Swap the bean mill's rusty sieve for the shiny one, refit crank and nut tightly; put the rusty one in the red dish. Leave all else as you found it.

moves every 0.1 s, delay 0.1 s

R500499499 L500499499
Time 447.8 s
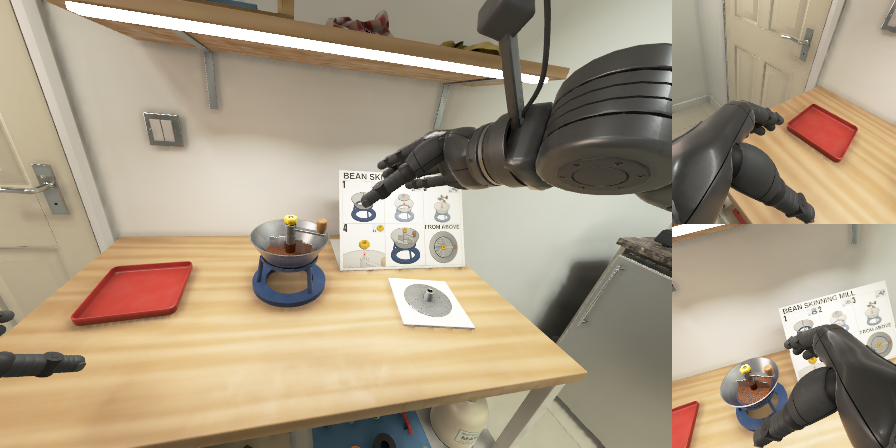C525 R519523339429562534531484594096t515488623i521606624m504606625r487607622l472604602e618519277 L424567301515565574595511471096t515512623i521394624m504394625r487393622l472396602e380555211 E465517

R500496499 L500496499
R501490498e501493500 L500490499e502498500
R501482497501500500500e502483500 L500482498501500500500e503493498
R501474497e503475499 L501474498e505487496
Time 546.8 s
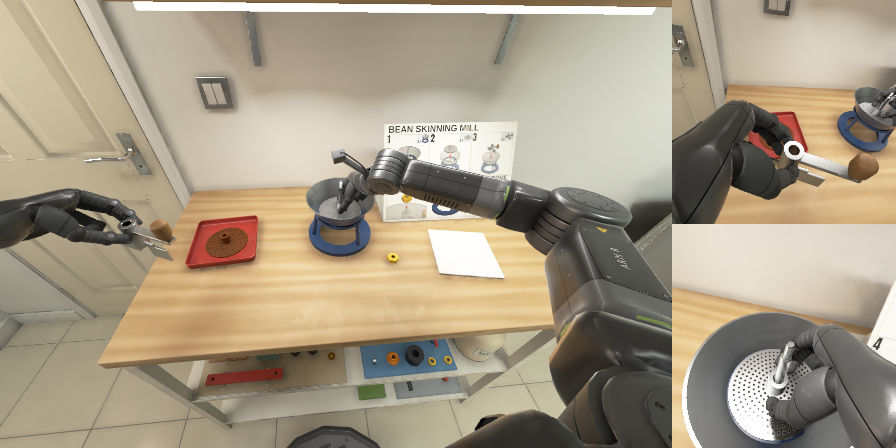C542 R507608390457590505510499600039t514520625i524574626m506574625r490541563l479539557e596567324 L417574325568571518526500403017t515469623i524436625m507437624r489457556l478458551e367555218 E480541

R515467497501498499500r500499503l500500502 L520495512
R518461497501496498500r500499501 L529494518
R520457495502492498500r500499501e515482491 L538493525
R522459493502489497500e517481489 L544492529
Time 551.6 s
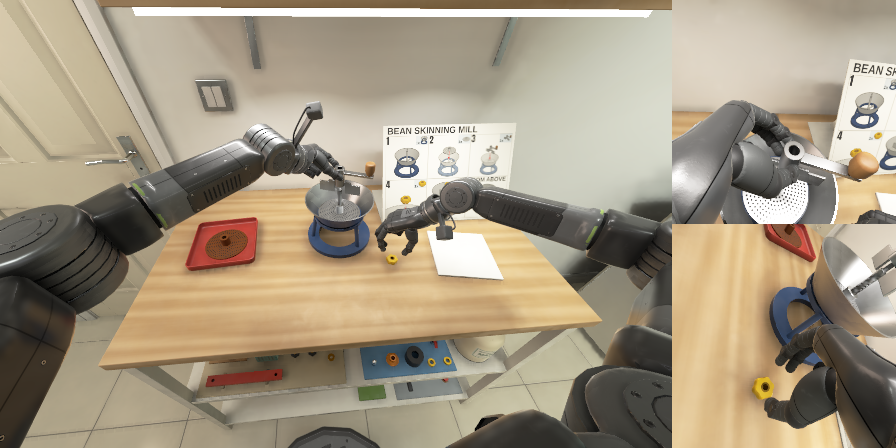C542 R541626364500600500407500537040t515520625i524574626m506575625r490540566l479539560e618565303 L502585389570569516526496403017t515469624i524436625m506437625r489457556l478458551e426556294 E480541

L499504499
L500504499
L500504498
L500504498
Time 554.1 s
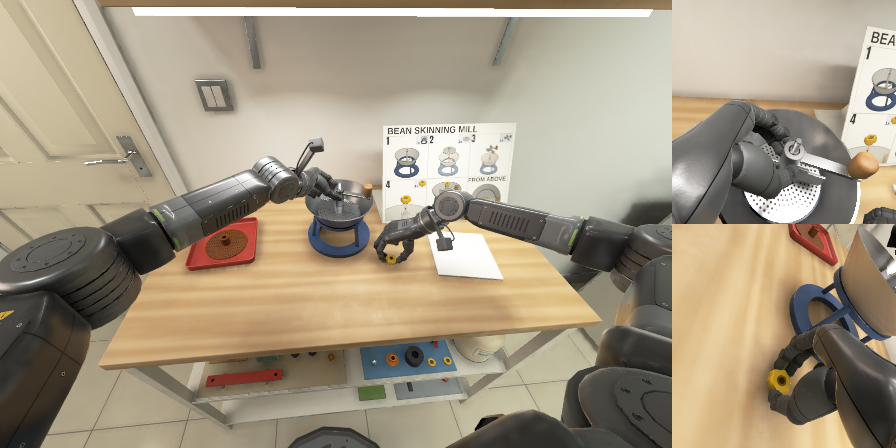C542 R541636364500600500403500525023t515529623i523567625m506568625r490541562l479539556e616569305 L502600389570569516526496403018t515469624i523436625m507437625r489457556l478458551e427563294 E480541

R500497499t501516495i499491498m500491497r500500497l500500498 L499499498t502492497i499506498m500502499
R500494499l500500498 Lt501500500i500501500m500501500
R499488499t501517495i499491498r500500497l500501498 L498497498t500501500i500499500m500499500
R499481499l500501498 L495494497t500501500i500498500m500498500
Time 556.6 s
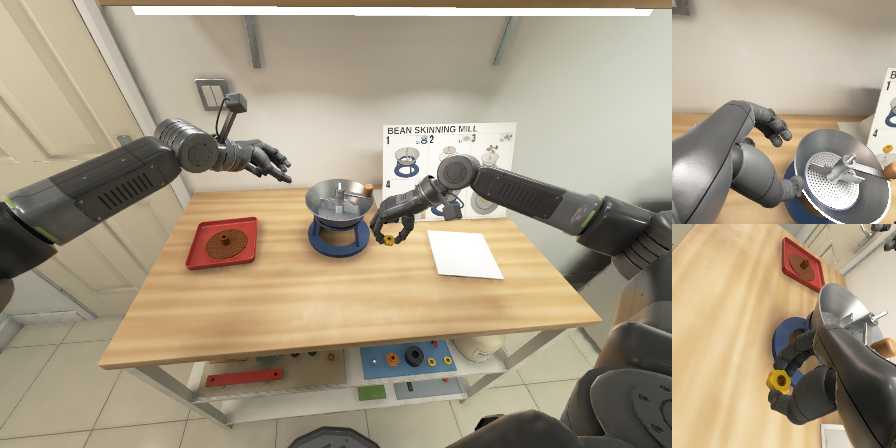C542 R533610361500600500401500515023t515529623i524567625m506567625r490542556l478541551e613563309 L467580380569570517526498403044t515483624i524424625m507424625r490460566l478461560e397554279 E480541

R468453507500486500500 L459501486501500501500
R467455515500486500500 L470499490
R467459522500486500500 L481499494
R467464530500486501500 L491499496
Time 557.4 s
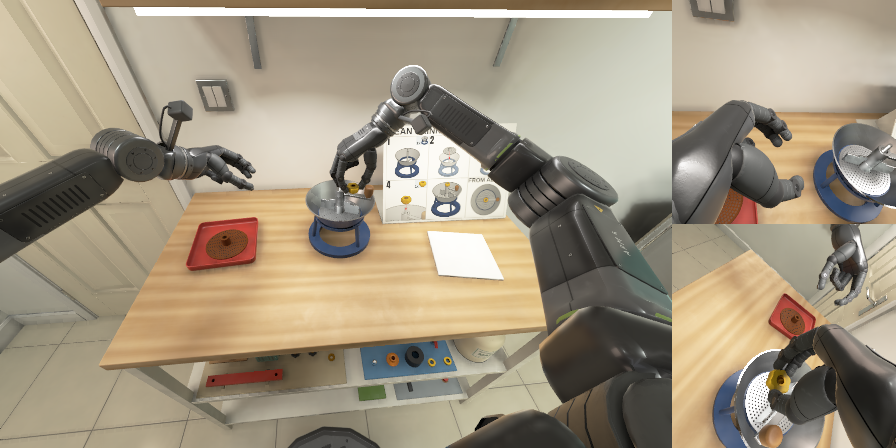C542 R510582379499600499402498478023t516529624i524567625m506567625r490543556l478541551e577555333 L451580375568571518526499403044t515483624i524424625m507424625r490460566l478461560e390556272 E480541

R486500529501490500500t502518495m499491497e443488511
R492506517501494499500i499491498e460497506
R496509508501497499500e479499502
R500510502
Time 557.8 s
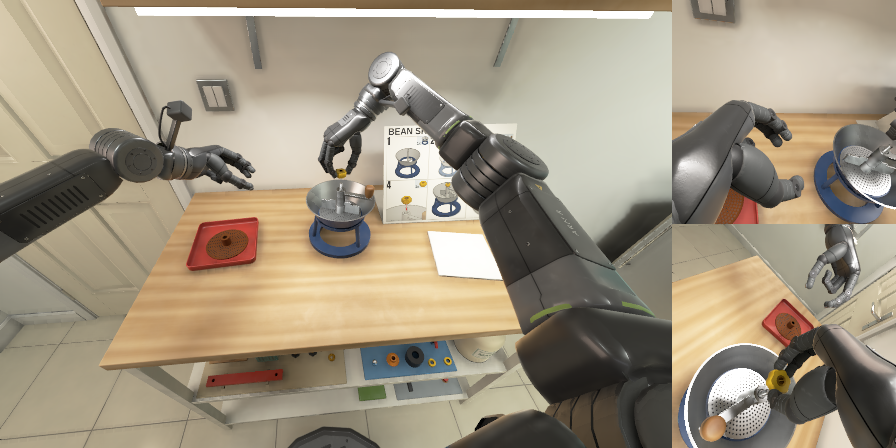C542 R504583389499600498406498466022t516530624i523567625m506566625r490543556l478541551e561552335 L451580375568570519526500403044t515483624i524424625m507424625r490460566l478461560e390556271 E480541

R501505500501500500500t501515496i499491498m500492497 L501498499
R501502499t500512497i499493498m500494498
hold
hold
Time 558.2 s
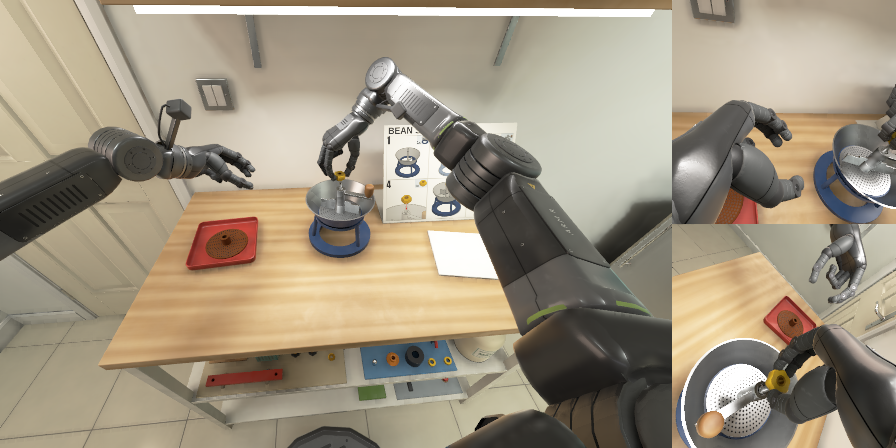C542 R504585390499600499406499466023t516529624i523566625m506567625r490543556l478541551e561552335 L451579375568571518526500403044t515483624i524424625m507424625r490460566l478461560e390556271 E480541

hold
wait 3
R501499498 L501499499
hold
hold
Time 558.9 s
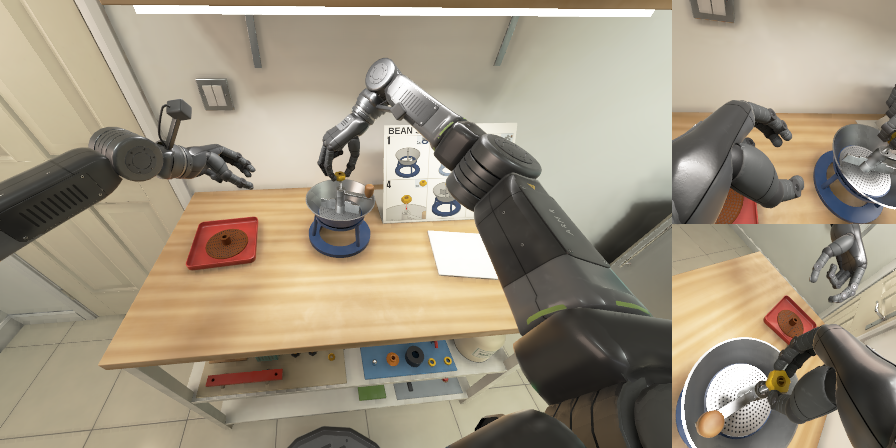C542 R505585390499600499406499466023t515529624i523566625m506567625r490543556l478541551e561552335 L452579375568571518526500403044t515483624i524424625m507424625r490460566l478461560e390556272 E480541

hold
R500500498
R501502498501500500500
R502504498502500500500
R502504498
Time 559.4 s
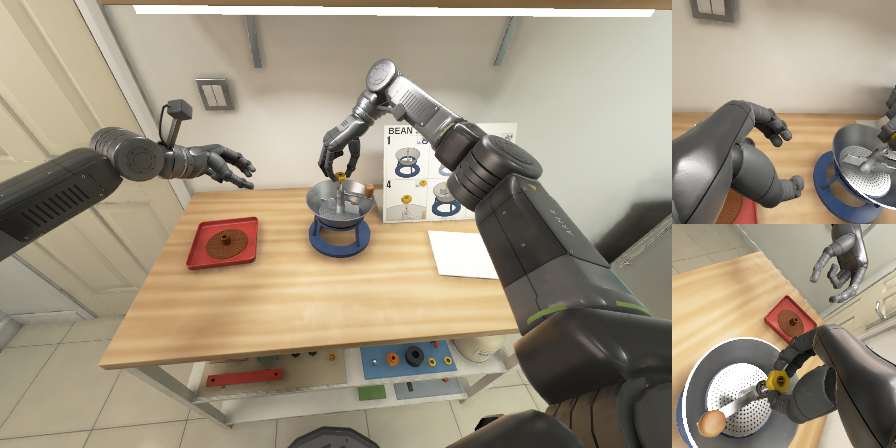C542 R505586390499600500406499466023t515529624i523566625m506567625r490543556l478541551e563553335 L452580375568571518526500403044t515483624i524424625m507424625r490460566l478461560e390556272 E480541

R501504498
R500505498
R500506498
R500506498
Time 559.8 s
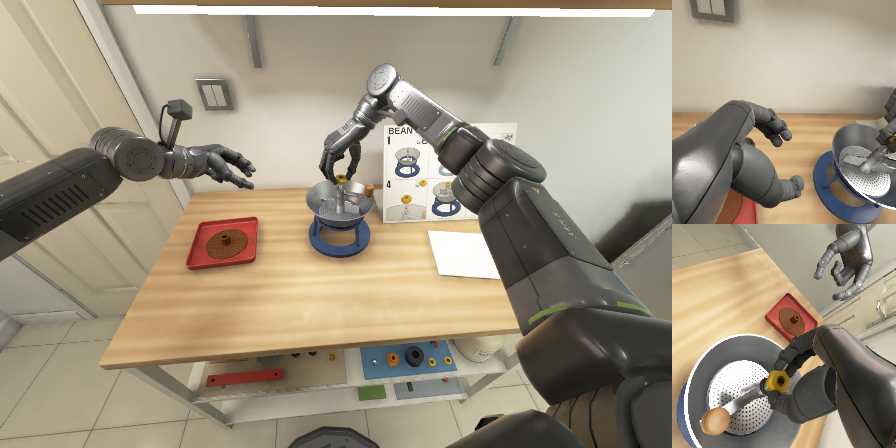C542 R505588390499600501406499466023t515529624i523566625m506567625r490543556l478541551e564555335 L452579375568571518526500403044t515483624i524424625m507424625r490460566l478461560e390556272 E480541

R500505498
R500505498
R500503498 L500499498
R500501498i500495499
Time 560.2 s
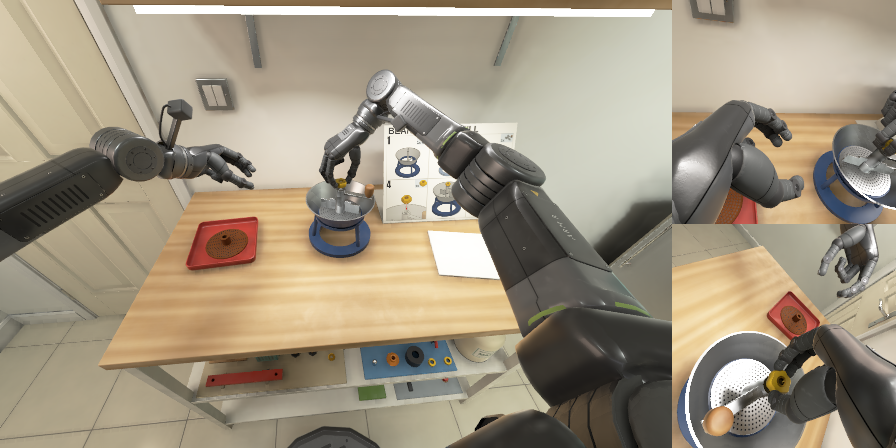C542 R505591390499600501406499466023t514529624i523566625m506567625r490543556l478541551e564556335 L452580375568571518526500403044t515483624i524424625m507424625r490460566l478461560e390556272 E480541

R500501498t502515496i500494499m500493498
Rt502517495i499493498m500492497
R500499498t503519494i499491498m500491497
hold
Ri499492498
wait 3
R500499498500520500500
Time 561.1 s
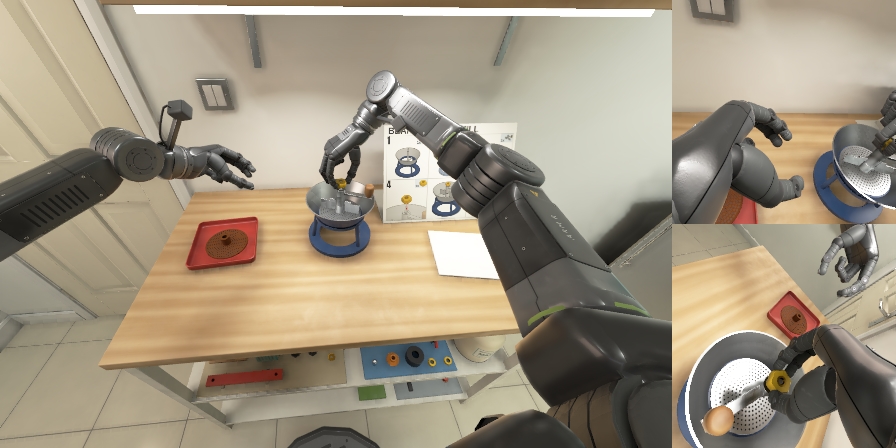C542 R505591390499600501406499466022t515529624i524566625m506567625r490543556l478541551e564556335 L452580375568571518526500403044t515483624i524424625m507424625r490460566l478461560e390556272 E480541

R500499498500540500500
R501499498500551501500
R501499498499552501500e544498485
R500499498499551501500
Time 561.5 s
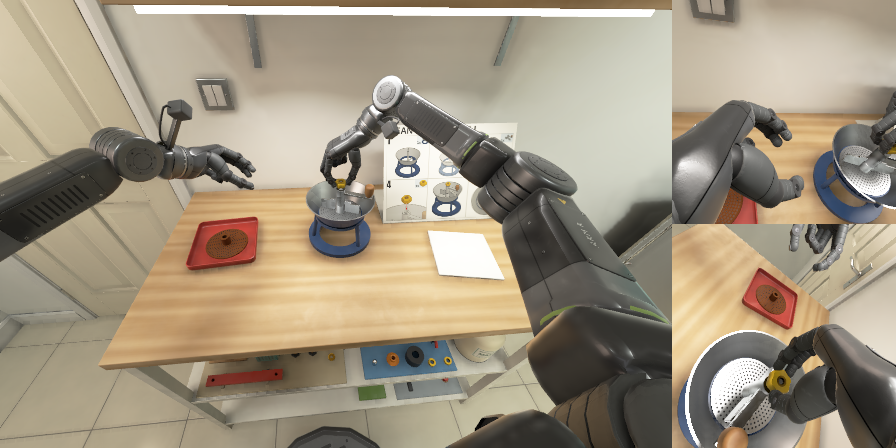C542 R505591390500600501401500515022t514530624i524566625m506567625r490543556l478541551e581558331 L452579375568571518526500403044t515483624i524424625m507424625r490460566l478461560e390556272 E480541

R500499498500551501500
R500499498500550501500
R500499497500552501500
R500500497499554500500
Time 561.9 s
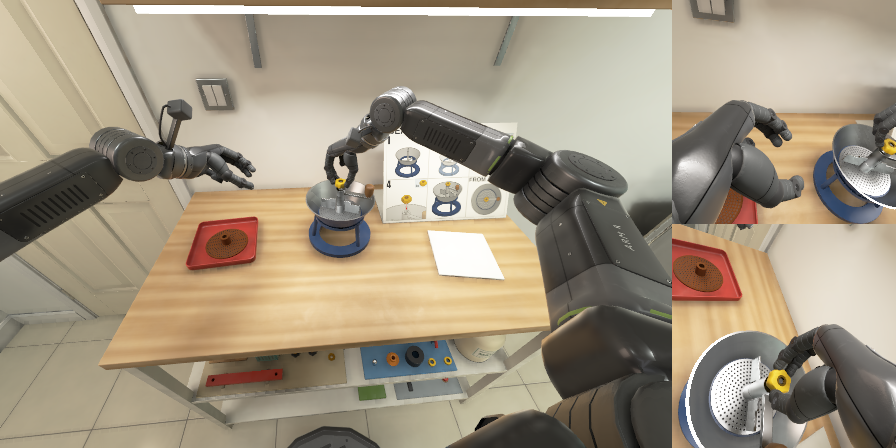C542 R505591389499600500431499573022t514530624i524567625m506567625r490543556l478541551e587554328 L452579375568571518526500403044t515483624i524424625m507424625r490460566l478461560e390556272 E480541

R500500498499558500500t504517495i499490497m500489496
R500499498499560500500
R500499498500561499500
R500499498500562499500
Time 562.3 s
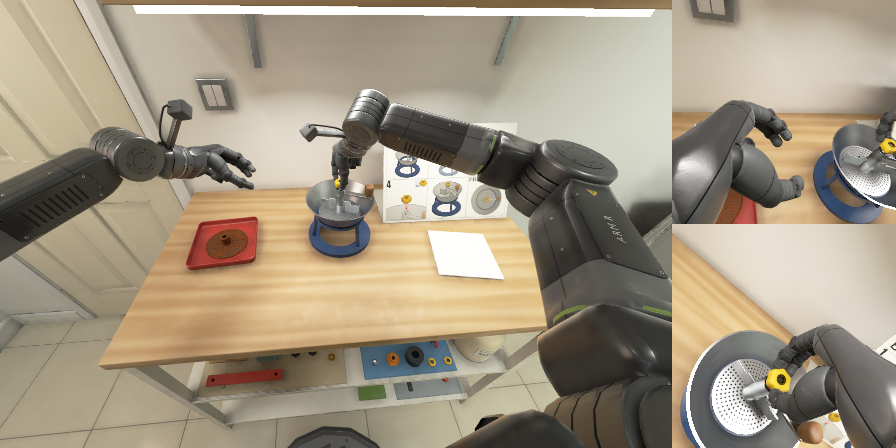C542 R505591389498600500501500600021t515531624i525567625m506567625r490543556l478541551e576551332 L452580375568571518526500403044t515483624i524424625m507424625r490460566l478461560e390556272 E480541

R499499498499562499500e443496511
R500499499500495500500
hold
hold
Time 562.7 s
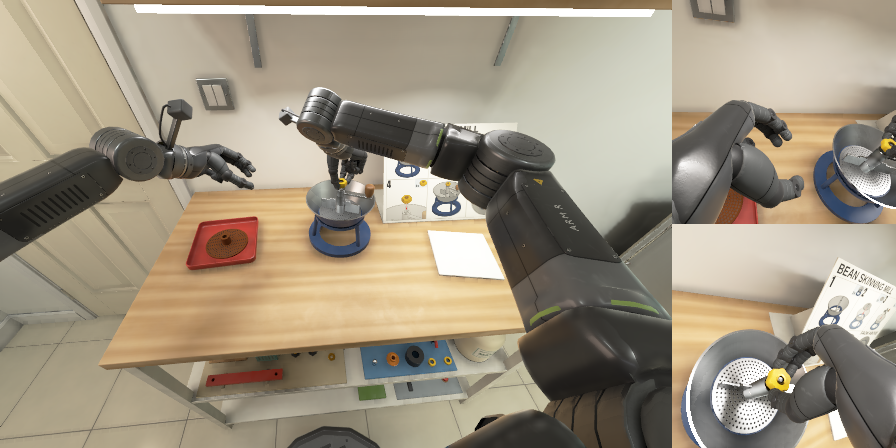C542 R506591389498600500535501594021t515530624i525567625m506566625r490543556l478541551e574551333 L452580375569570519526500403044t515483624i524424625m507424625r490460566l478461560e391556272 E480541

hold
hold
R498499498500523500500t500514496i498491498m500494498
R499499498499545500500t500512496i498492498m500495498e458495507
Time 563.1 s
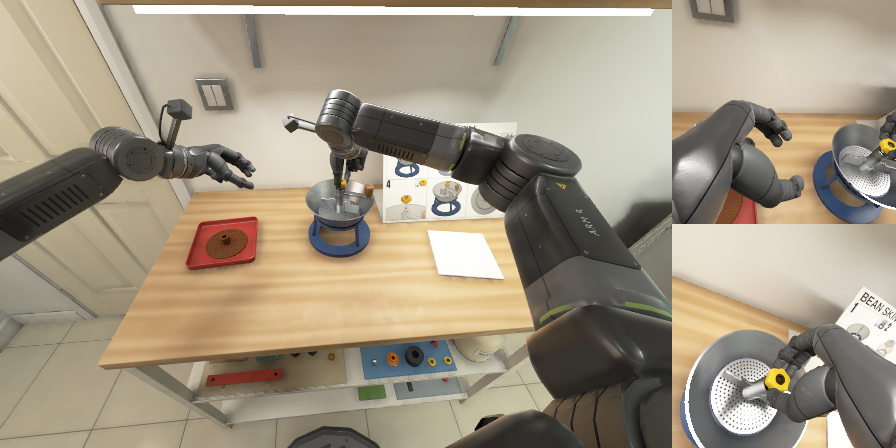C542 R505591389498600500528500596021t517530624i525567625m506565625r490543556l478541551e571551334 L452579375568571518526500403044t515483624i524424625m507424625r490460566l478461560e390556272 E480541

R498500498498559500500t500514496i498491498m500494498e441487507
R499499498498559500500t501511497i498493498m500494498e442478502
R499499498499546499500t501504499i500498499m500498499e452479499
R500499498500531499500t501500500i500501500m500501500
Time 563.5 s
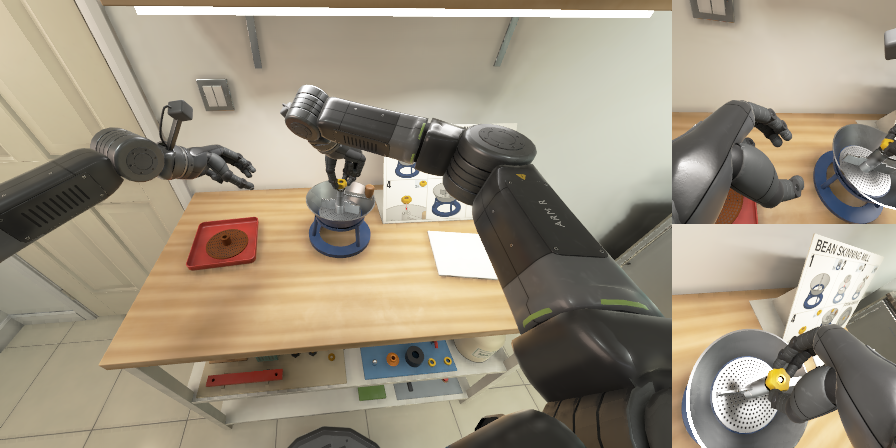C542 R505591389497600500586502552021t515530624i524567625m506566625r490543556l478541551e551545335 L452580375568570518526500403044t515483624i524424625m507424625r490460566l478461560e390556272 E480541

R500498498500515500500t501499500i500502500m500501500e483495499
R501498499500502500500t501498500i500502500m500502500
R502498500501478500500t501497500i500502500m500502500e520485498
R502500500501456500500t500497500i500502500m500503500
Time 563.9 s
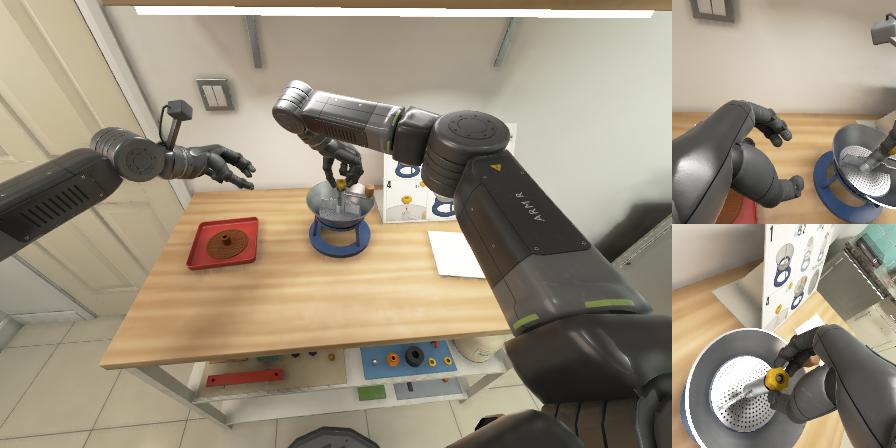C542 R505591389498600500593502537025t516528624i525570625m506568625r490543556l478541551e549542334 L452580375568570519526500403044t515483624i524424625m507424625r490460566l478461560e390556272 E480541

R502499499501442500500t500498500i500501500e556487495
R502499499501439500500i500499500
R501498499502438500500t500498500r500499504l500500503
R501498500502439500500i499499500l500499503
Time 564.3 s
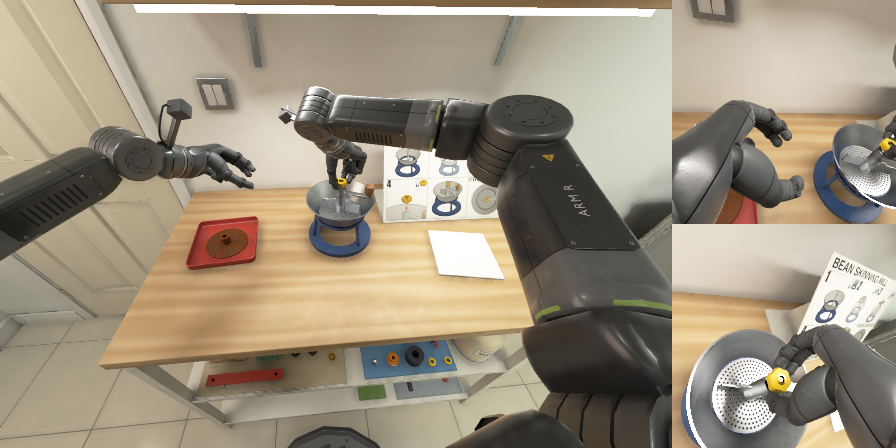C542 R505591389498600500543501590029t516526624i525570625m506570625r490543556l478541551e570539332 L452579375568570518526500403044t515483624i524424625m507424625r490460566l478461560e390556272 E480541

R500498500502439500500t499498500r500499503
R500499500501442500500r500499505l501498503
R499498500501446500500r500499505l501498503
R500498500501450501500r500499505l501499503e517513495
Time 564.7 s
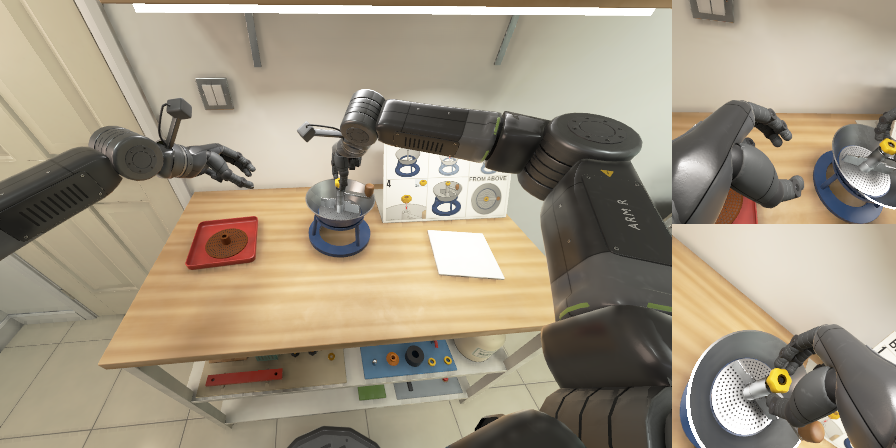C542 R505591389499600500465500594031t515524624i524570625m506570625r490541562l478540555e585545328 L452579375568571518526500403044t515483624i524424625m507424625r490460566l478461560e390556272 E480541

R500498500501452501500m501500500r500500502
R500498500501453501500r500500502l500500502
R499499500501452501500
R498498500501450501500t500499500l500500502e476529511
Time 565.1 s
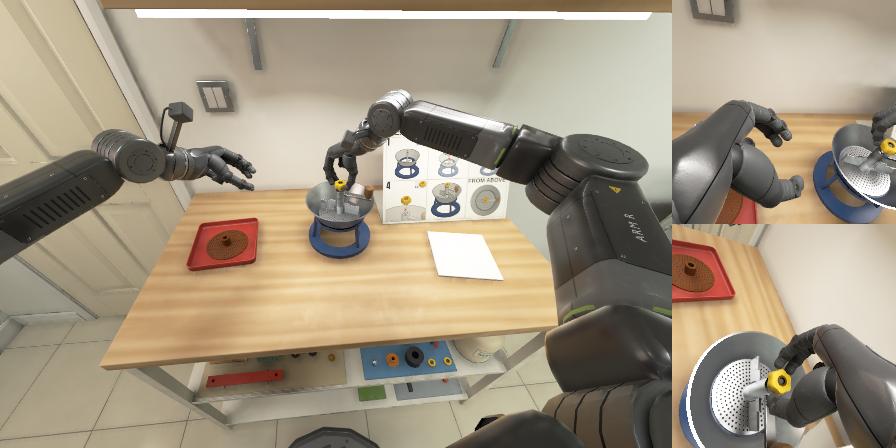C542 R505591390499600500416499554031t515524624i524570625m507570625r490540565l479539558e586551329 L451580375568571518526500403044t515483624i524424625m507424625r490460566l478461560e390556272 E480541

R499499499502448500500
R499501498501448500500t500504500i500495500m500496500
R499498498501452500500t500504500
R499498497501464500500i500495500m500496500
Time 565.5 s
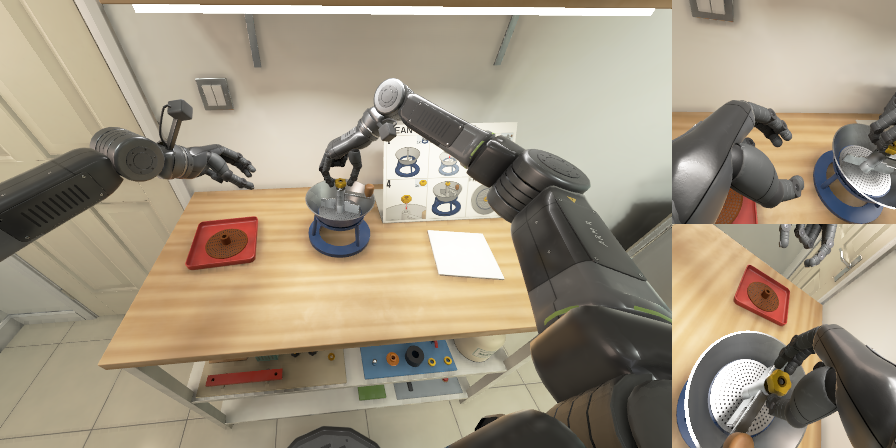C542 R505591390498600500401498490028t515525624i524568625m507568625r490540566l478539559e571556334 L452579375568571518526500403044t515483624i524424625m507424625r490460566l478461560e390556272 E480541

R499498497501481500500t500498500i500495500m500496500
R499499498501494499500i500495500m499500500
Ri500495500m500501500
R501499499500511499500t500502500i500499500m500499500
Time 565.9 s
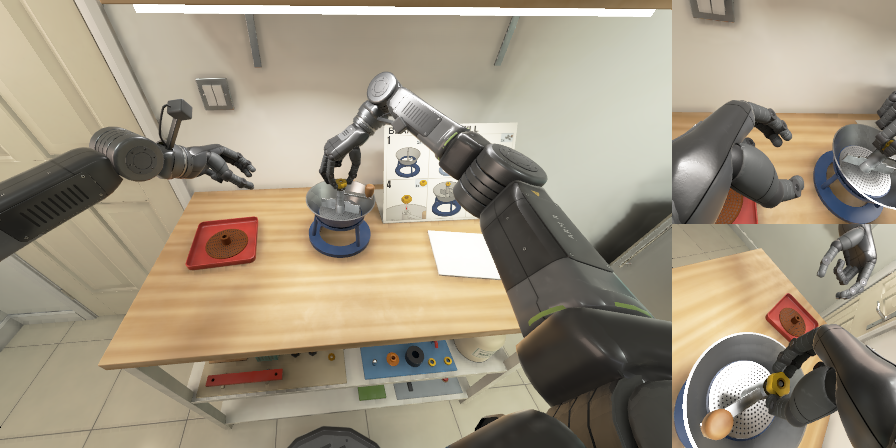C542 R505591389497600501406498466027t515523624i524562626m506566625r490540566l478539560e565556335 L452579375568571518526500403044t515483624i524424625m507424625r490460566l478461560e390556271 E480541

R501499499500530499500t500510498i499497499m500495499r500500499l500500499
R501499499499542500500t501518496i499494497m500492497r500500497l501500497
R501499498499536501500t503521494i498490496m500491496
R500498498500526501500t504519495r500500497l501501497
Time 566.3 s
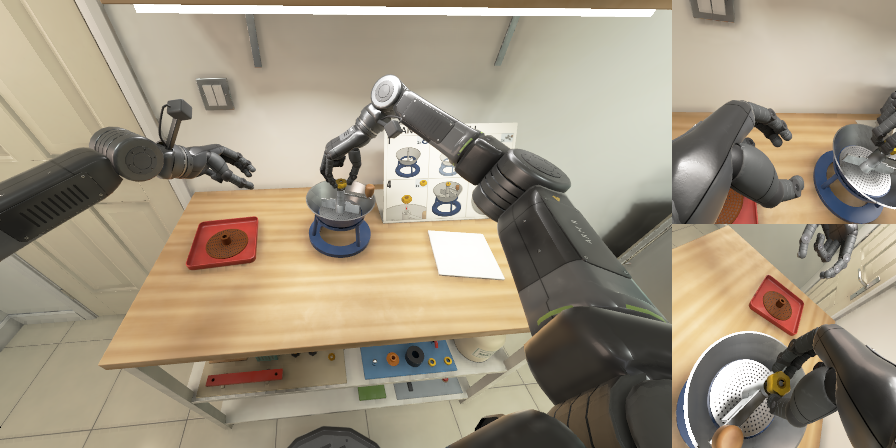C542 R505591389499600500400499503022t513526624i524562625m506564625r490540564l479539558e578558332 L452579375568571518526500403044t515483624i524424625m507424625r490460566l478461560e390556272 E480541

R499498498500519501500i498489496m499490496r500500497l501501497
R499498498500517501500m499490497
R499498498500517500500t505518495r500500497l500500498
R500498498500517500500t505519495i498489497m500491497l500500498
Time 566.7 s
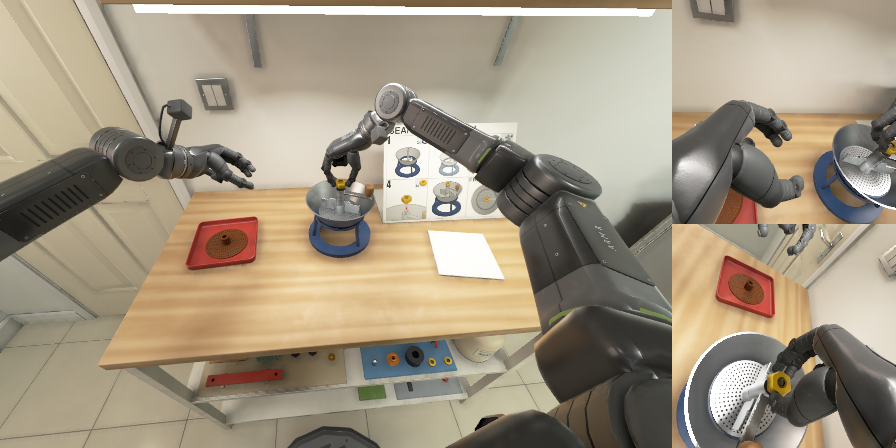C542 R505591389497600501404497529021t513526624i524562625m506563625r490540561l479540554e583557330 L452580375568571518526500403044t515483624i524424625m507424625r490460566l478461560e390556271 E480541

R500498498500520500500r500501497l500500498e508492497
R500498498499530500500
R500499498499541500500
R500499498499549500500t505518495i498488496r500501498l500501499
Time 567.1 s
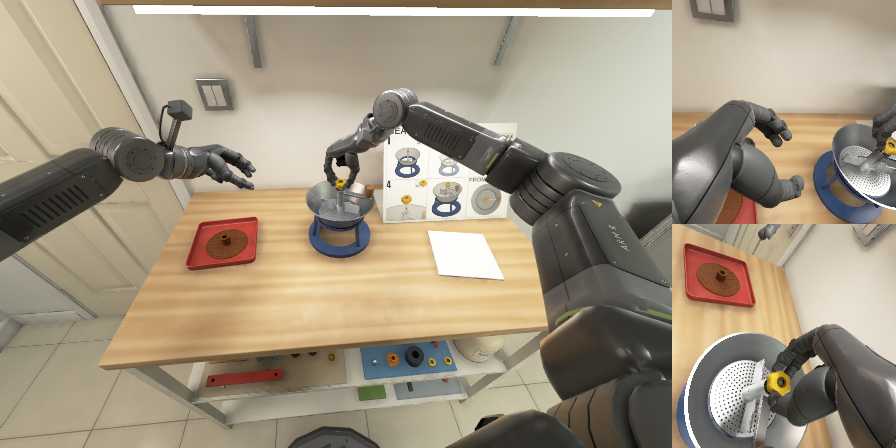C542 R505591390498600500419498558021t514527624i524562626m506563625r490541558l479540552e587554328 L452580375568571518526500403044t515483624i524424625m507424625r490460566l478461560e390556271 E480541

R500499498499552500500
R500499498499555500500
R500499498499558500500r499501499l500501499
R499499498499561499500
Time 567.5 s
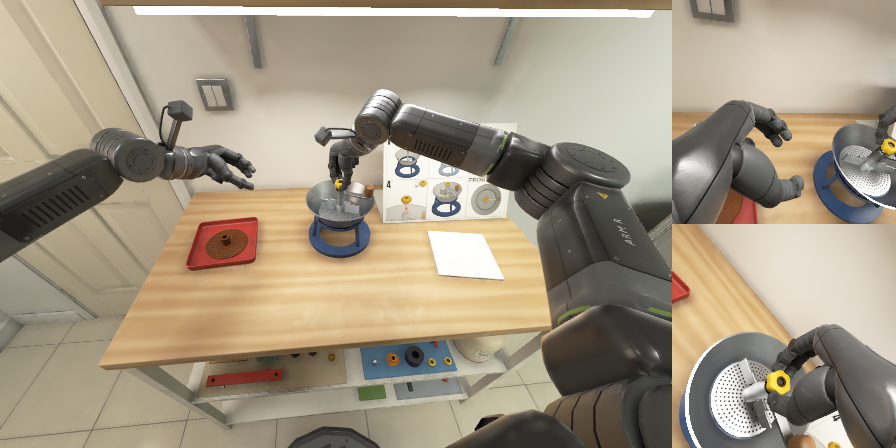C542 R505591390497600500475499597021t515527624i524563626m506563625r490542556l479541551e582551330 L452580375568571518526500403044t515483624i524424625m507424625r490460566l478461560e390556272 E480541

R499499498499562499500
R499499498499563499500e443493512
R500499497498562500500
R500499497498559499500t502511497i498492498m500495498e442488504
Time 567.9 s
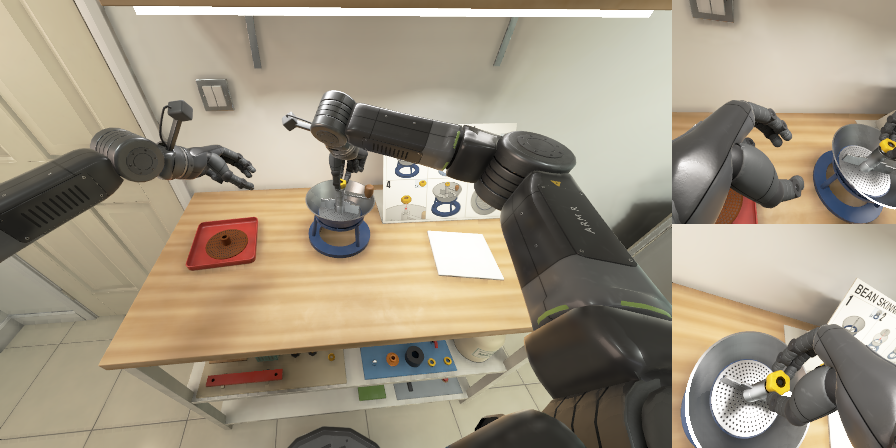C542 R505591390497600501553501585021t516526624i524562626m506563625r490542556l478542551e563549335 L452580375568571518526500403044t515483624i524424625m507424625r490460566l478461560e390556272 E480541

R499499497498552499500t500502500i500499500m500499500e446481500
R499498497499540499500t500499500i500501500m500501500e456481497 Le501502501
R499498497499522500500t500499500i500502500m500502500
R500499498499509500500t501498500i500502500m500502500
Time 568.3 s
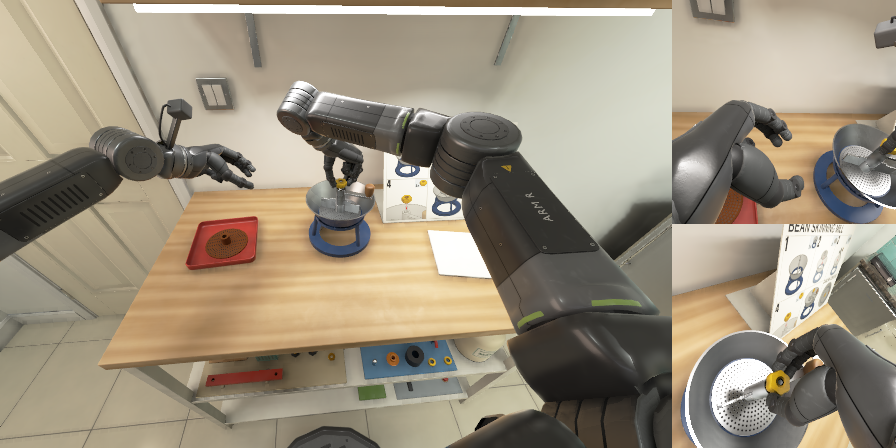C542 R505591390498600501593502537025t515525624i525564626m506564625r490542556l478542551e547543334 L452579375568570519526500403044t515483624i524424625m507424625r490460566l478461560e390556272 E480541

Rt500498500i500502500m500502500
Rt500497500i500503500m500503500
Rt500499500
Ri499504500m500503500r500498502l500499501
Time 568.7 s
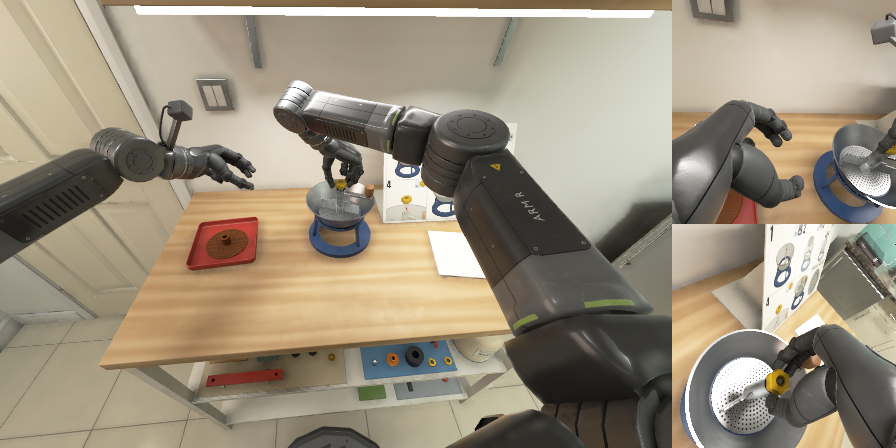C542 R505591390498600500594502534030t516522624i525568626m506568625r490542556l478542551e546543334 L452580375568570518526500403044t515483624i524424625m507424625r490460566l478461560e390556272 E480541

Rt500501500i499503499r500498506l501498505
R501498500r500500505l500499504
Rt499501500r500500504l500500504
Ri500499500l500499504
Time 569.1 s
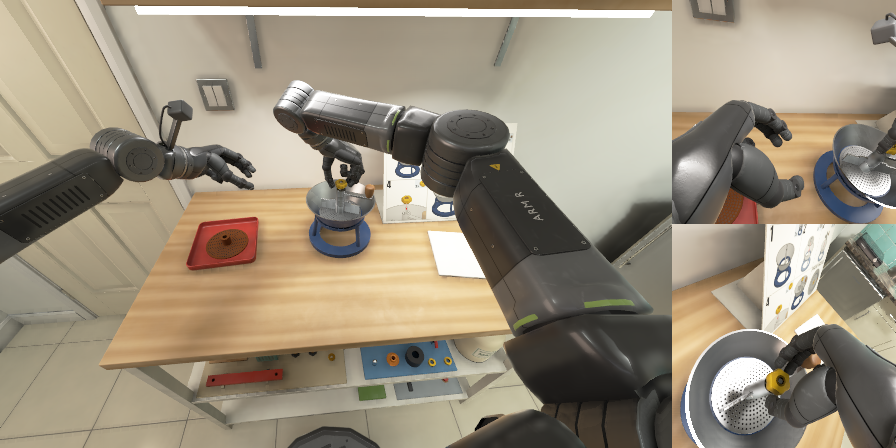C542 R505591390498600500594502534033t516523624i524571625m506570625r490541561l478540555e546543334 L452580375568570518526500403044t515483624i524424625m507424625r490460566l478461560e390556272 E480541

Ri500499500r500500502l501499504
Rr500500502l501499503
Rr500500502
Rr500500502
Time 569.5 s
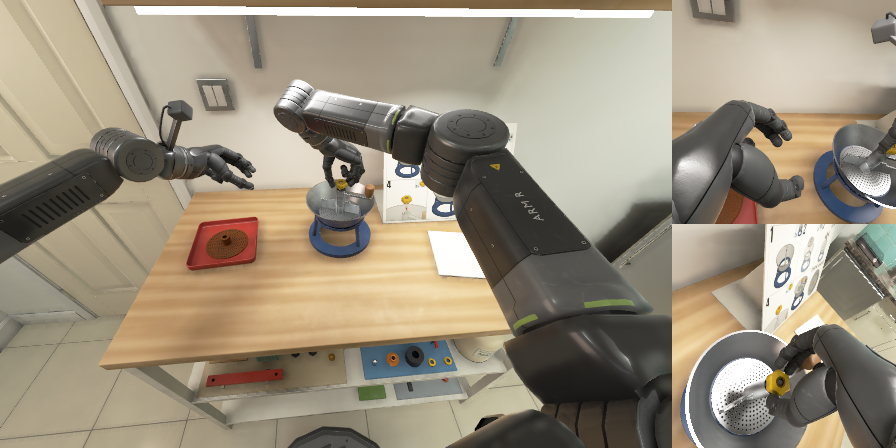C542 R505591390498600500594502534032t515523624i524570625m506570625r490541564l479539559e546543334 L452580375568570518526500403044t515483624i524424625m507424625r490460566l478461560e390556272 E480541

Rr500500502e499495499 Le501501502
R501499499501483500500e514487499
R500499499501460500500r500499501
R502499498501444500500
R502499498501440500500
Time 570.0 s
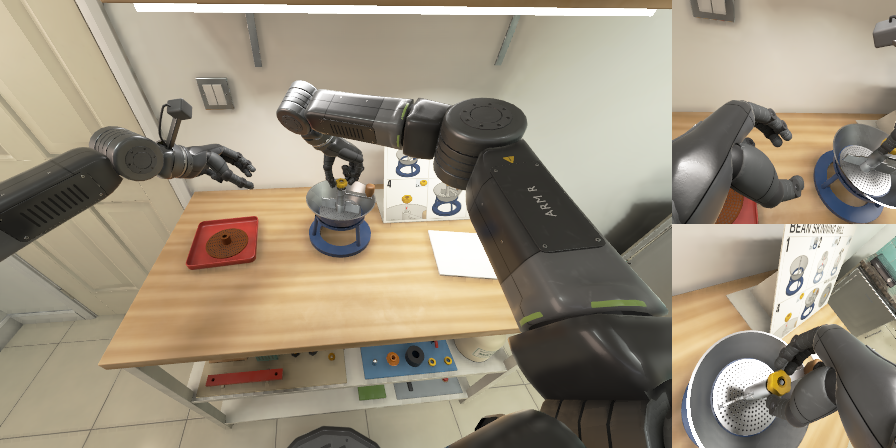C542 R505591390498600500578501562032t515523624i524570625m506570625r490540566l479539559e558539334 L452579375569570518526500403044t515483624i524424625m507424625r490460566l478461560e390556272 E480541

R501498498502439500500
R500499499502438500500
R500499499502439500500
R500499499501441500500e541512488
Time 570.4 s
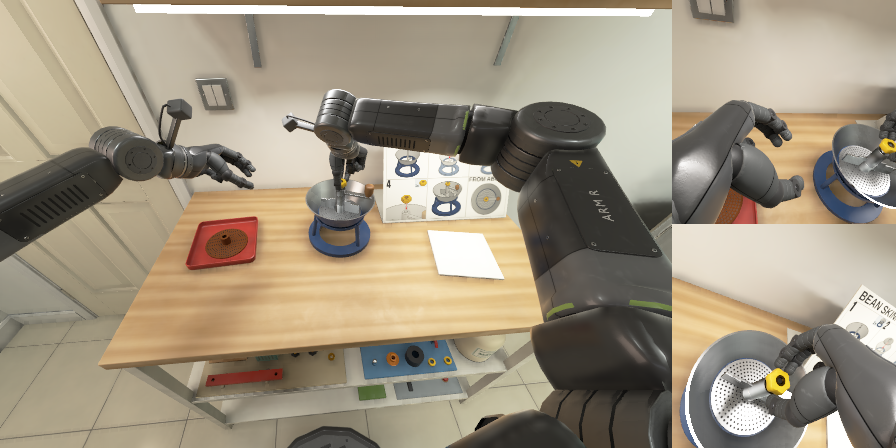C542 R505591390499600500508500600032t515523624i524570625m506570625r490540566l479539559e579542331 L452579375568571518526500403044t515483624i524424625m507424625r490460566l478461560e390556272 E480541

R500498499501444501500
R500498499501449501500
R500499500501452501500
R499499500501453501500
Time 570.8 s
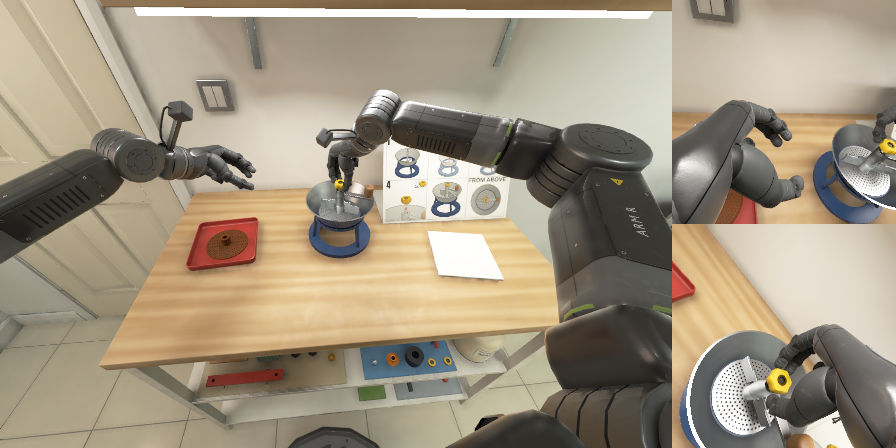C542 R505591389499600500440499580032t515523624i524570625m506570625r490540566l479539559e587547328 L452580375568571518526500403044t515483624i524424625m507424625r490460566l478461560e390556272 E480541

R499499500501453501500
R499498499502451500500e481521510
R500498499502448500500e466527515
R500499498501447500500t500504500i500496500m500496500
